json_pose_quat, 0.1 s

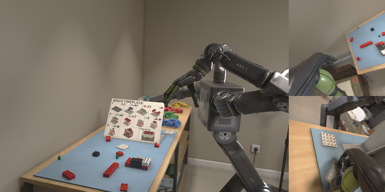R 355 -513 825, 0 0 -100, -51 86 0, 29, tips 16 16 108, 16 78 108, 6 43 68, -9 40 60, -21 39 54. L 275 402 1229, 0 0 -100, -100 0 0, 96, tips 15 12 123, 21 -106 124, 4 -106 125, -13 -107 122, -28 -104 102. Base. Camera 396 1270 1410, 3 -98 -18, -100 -3 3
{"right": {"position": [0.355, -0.513, 0.825], "rotation": [0.001, 0.264, -0.964, 0.000], "gripper": 0.029, "thumb": [0.016, 0.016, 0.108], "index": [0.016, 0.078, 0.108], "middle": [0.006, 0.043, 0.068], "ring": [-0.009, 0.040, 0.060], "little": [-0.021, 0.039, 0.054]}, "left": {"position": [0.275, 0.402, 1.229], "rotation": [0.000, 0.707, -0.707, 0.000], "gripper": 0.096, "thumb": [0.015, 0.012, 0.123], "index": [0.021, -0.106, 0.124], "middle": [0.004, -0.106, 0.125], "ring": [-0.013, -0.107, 0.122], "little": [-0.028, -0.104, 0.102]}, "base": [0.000, 0.000, 0.000]}

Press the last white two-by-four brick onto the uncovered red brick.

{"right": {"position": [0.355, -0.513, 0.830], "gripper": 0.014, "thumb": [0.016, 0.020, 0.107], "index": [0.016, 0.074, 0.107], "middle": [0.006, 0.043, 0.066], "ring": [-0.009, 0.041, 0.059], "little": [-0.021, 0.039, 0.053]}, "left": {"position": [0.276, 0.402, 1.229], "rotation": [0.000, 0.707, -0.707, 0.001]}}
